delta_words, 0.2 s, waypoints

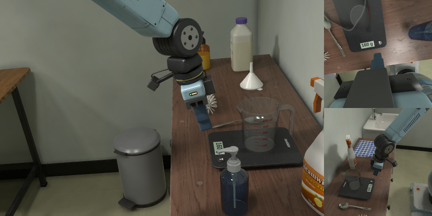R 56 444 774, 21 98 -1, -3 0 -100, 0. Camera 1362, -5 45 89, 99 11 0

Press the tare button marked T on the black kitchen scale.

R right 28 down 31 near 9 tipleft 1
